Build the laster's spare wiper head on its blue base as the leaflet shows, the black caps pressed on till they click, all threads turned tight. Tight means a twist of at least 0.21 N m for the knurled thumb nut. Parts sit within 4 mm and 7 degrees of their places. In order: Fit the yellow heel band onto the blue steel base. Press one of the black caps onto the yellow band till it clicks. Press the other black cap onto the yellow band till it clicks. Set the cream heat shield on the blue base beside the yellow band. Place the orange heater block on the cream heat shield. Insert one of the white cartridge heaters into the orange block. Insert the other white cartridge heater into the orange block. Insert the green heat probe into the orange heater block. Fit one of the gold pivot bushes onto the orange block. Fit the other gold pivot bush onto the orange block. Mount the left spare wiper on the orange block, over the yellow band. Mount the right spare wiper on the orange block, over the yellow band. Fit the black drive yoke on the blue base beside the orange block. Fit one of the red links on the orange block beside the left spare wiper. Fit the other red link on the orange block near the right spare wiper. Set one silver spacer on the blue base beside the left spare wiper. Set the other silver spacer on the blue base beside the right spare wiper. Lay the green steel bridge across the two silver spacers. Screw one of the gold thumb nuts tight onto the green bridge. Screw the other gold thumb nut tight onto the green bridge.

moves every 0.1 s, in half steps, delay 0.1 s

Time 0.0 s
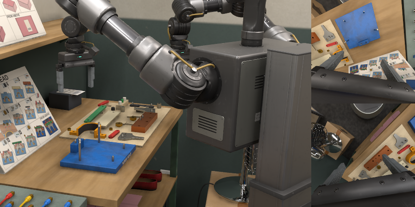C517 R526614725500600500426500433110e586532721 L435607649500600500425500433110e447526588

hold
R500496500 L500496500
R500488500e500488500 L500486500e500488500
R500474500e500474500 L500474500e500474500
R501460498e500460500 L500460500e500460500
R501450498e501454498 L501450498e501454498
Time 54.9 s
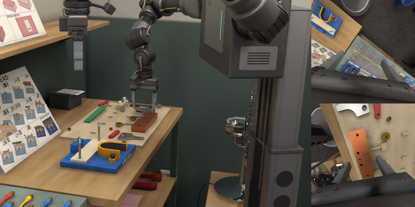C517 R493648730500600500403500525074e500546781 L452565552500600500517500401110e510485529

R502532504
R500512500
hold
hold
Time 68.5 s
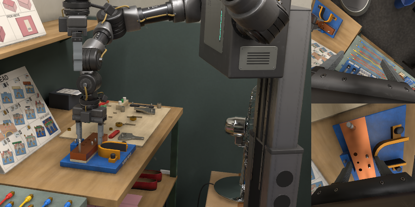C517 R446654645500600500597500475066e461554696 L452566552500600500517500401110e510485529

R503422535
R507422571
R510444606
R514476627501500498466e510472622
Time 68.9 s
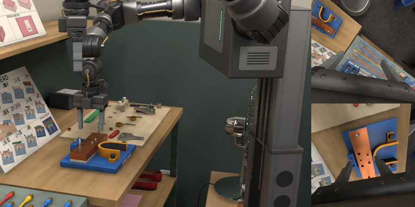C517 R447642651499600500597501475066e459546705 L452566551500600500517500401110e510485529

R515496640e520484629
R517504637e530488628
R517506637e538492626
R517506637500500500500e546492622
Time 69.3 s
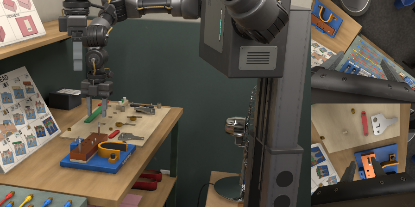C517 R450639677500600500597500475039e463542730 L452566552500600500517500401110e510484529

R515506636
R514506637
R516508638
R516508638
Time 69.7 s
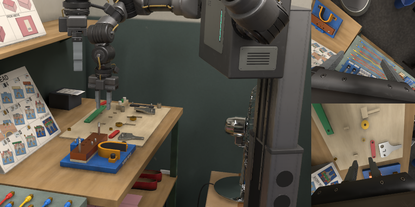C517 R453640704499600499597500475032e473541753 L452566552500600500517500401110e510485529

R517508637e577490592
R515506636
R515506633
R515506636
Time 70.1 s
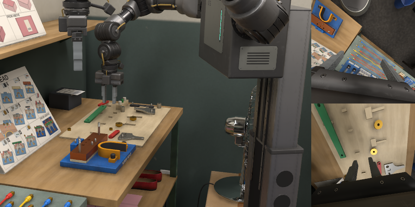C517 R456642731500600499597500475032e488540772 L452566552500600500517500401110e510485529

R514506637
R514506637
R515506636
R515508636e550494530
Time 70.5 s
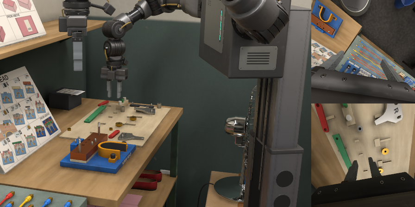C517 R459643758500600499597500475032e504540784 L452566552500600500517500401110e510485529

R515520621
R511534602
R509548568
R504548531
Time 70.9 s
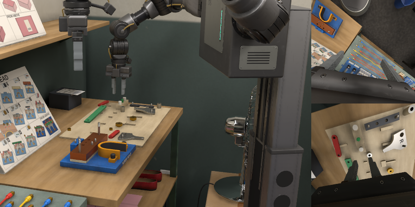C517 R462647783500600499597500475032e511540788 L452566552500600500517500401110e510484529

R500532507
R498512499502500501500
hold
hold
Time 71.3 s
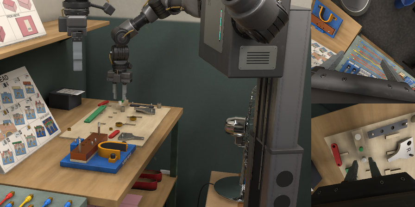C517 R462654787500600499597500475032e509543787 L452566552500600500517500401110e510484529

hold
R503508499
R504518498
R504524498
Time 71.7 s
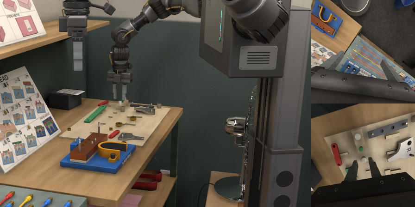C517 R463654787500600500597500475032e509543787 L452566552500600500517500401110e510484529

R501522498
R500518500
R500512500
hold
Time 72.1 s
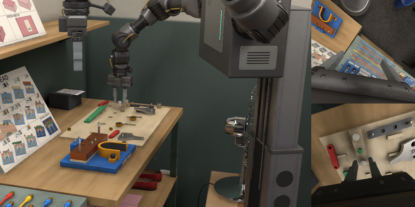C517 R463659786500600500597500475032e508546786 L452566552500600500517500401110e510484529

hold
hold
R500500500500500500468
hold
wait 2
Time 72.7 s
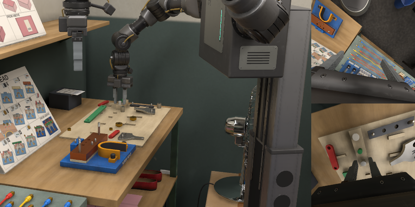C517 R463659786500600500597500475032e507546786 L452566552500600500517500401110e510484529

hold
hold
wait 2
R501478498
R500454496
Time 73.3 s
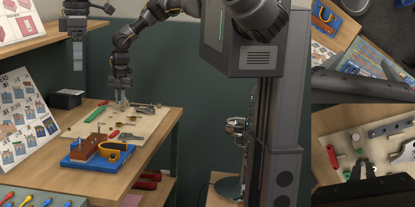C517 R463659786500600500597500475014e507546786 L452566552500600500517500401110e510484529

R497430475
R495422449
R488438411
R482464384
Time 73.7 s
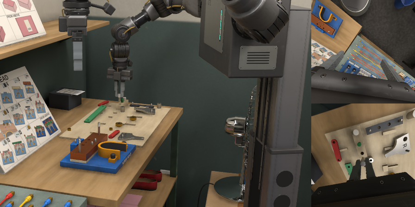C517 R462648782499600500597501475014e512541788 L452566552500600500517500401110e510484529

R479486366
R479492363
R482494365e426496453
R483492368e422500443
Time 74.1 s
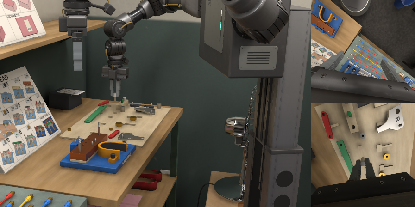C517 R459643758499600500597501475014e503541784 L452566552500600500517500401110e510484529

R483492368e425500440
R483494368
R481496367
R480492364
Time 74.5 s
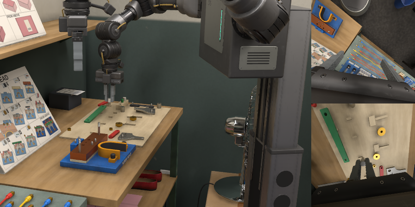C517 R455642732499600500597501475014e488541772 L452566552500600500517500401110e510485529

R483494368
R481492367e429502395
R481492367
R482492365
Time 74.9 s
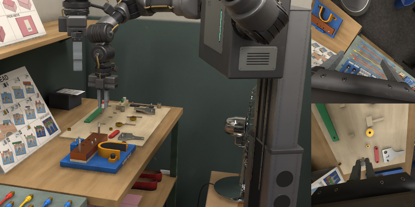C517 R451640705500600500597500475014e474542754 L452566552500600500517500401110e510485529

R484494366
R483494368
R481494367e465500376
R481492367
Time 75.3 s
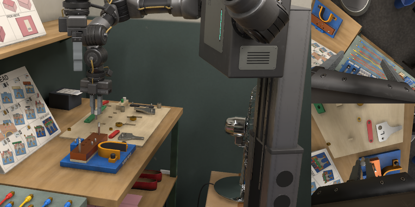C517 R447639679500600500597500475014e463544731 L452566552500600500517500401110e510484529

R480492364
R483496368
R485514386
R487532409
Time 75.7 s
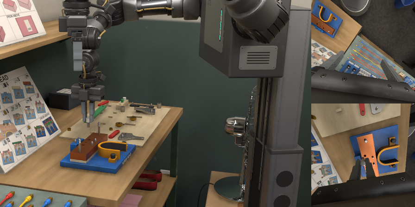C517 R443638652500600500597500475014e459544705 L452566552500600500517500401110e510484529

R492544445
R495540478
R498526499
hold
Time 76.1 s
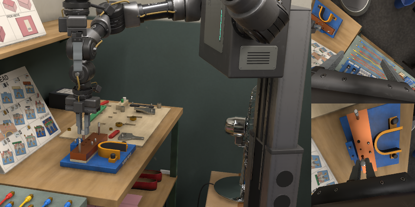C517 R442645639500600500597500475014e461550690 L452566551500600500517500401110e510484529

hold
hold
hold
R498502499498498499500
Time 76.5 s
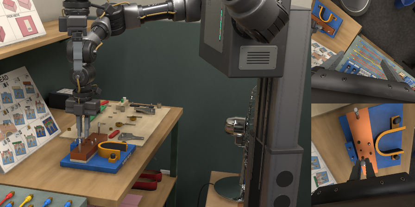C517 R442646640500600500597500475014e461551691 L452566552500600500517500401110e510484529

R498506499496498500500
R498510499494500501500
R500510500494500501500
R500510500
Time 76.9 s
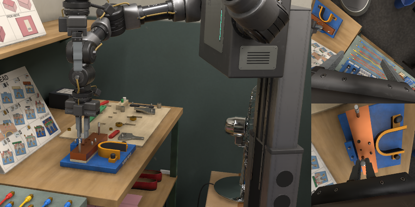C517 R441647639499600498597500476014e461552692 L452566552500600500517500401110e510484529

R500512500
R500512500
R501510498
R500510500
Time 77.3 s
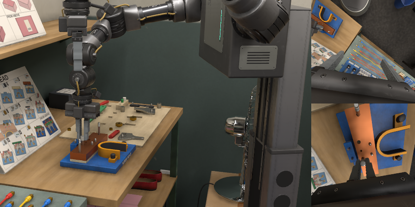C517 R441650639500600496597500476014e461553692 L452566552500600500517500401110e510484529

R500510500e499500497
R500512500
R501510498
R500510500
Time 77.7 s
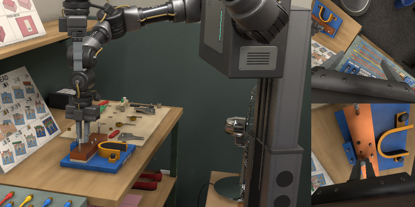C517 R441652639499600496597500476014e461554692 L452566552500600500517500401110e510485529

R500510500
R500508500
hold
hold
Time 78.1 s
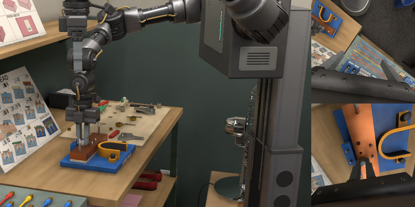C517 R441654639499600496597500476014e462555691 L452566552500600500517500401110e510485529

hold
R500500500499500502510
hold
hold
hold
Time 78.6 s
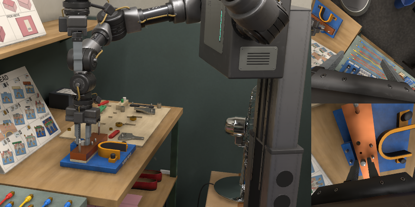C517 R441654639499600496597500476024e462555692 L452566552500600500517500401110e510485529

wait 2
R502474501
R501446506
R503424533
R510424566501500498500
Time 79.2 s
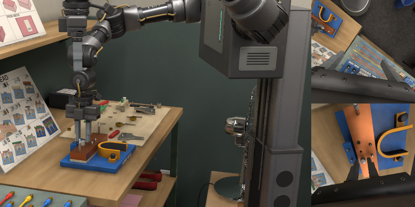C517 R441649639499600496597500476024e461552693 L452566552500600500517500401110e510485529

R516446601
R518472623501500498508e504470624
R520496636e512482626
R520502636
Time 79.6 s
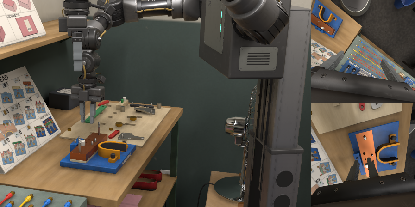C517 R444638657499600496597500476024e460545713 L452566551500600500517500401110e510485529

R523508635
R522506633
R523508635503500499500
R521506634e551492606
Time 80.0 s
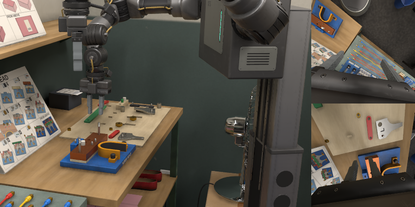C517 R448639683499600496597500476032e466543738 L452566552500600500517500401110e510485529

R521506634e557488603
R520506632
R523508631501500498500
R520504632
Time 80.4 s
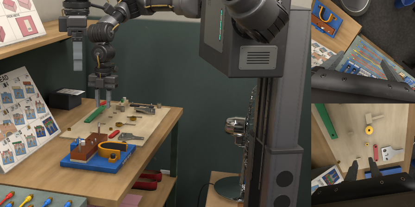C517 R452641710499600497597500476032e477542759 L452566552500600500517500401110e510485529

R521506634503500499500
R521506634
R521506634e573488564
R521506634
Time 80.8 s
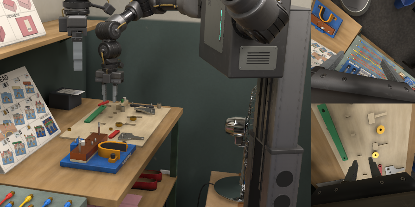C517 R456642736500600498597500476032e492541776 L452566552500600500517500401110e510484529

R520506632
R522506633503502499500
R520506632
R521506634
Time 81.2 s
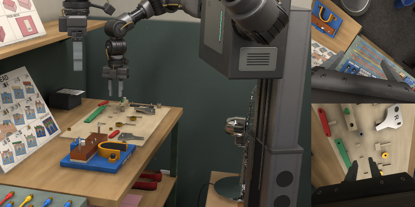C517 R461643763500600498597500476032e507540786 L452566552500600500517500401110e510485530

R521506634502500501500
R520508632
R519520619e513504506
R516534601503500499500e493510496
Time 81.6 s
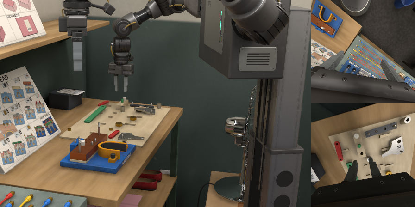C517 R465644789500600499597500476032e516541790 L452566552500600500517500401110e510485530

R508546562e479516489
R503548528e480518487
R498532506
hold
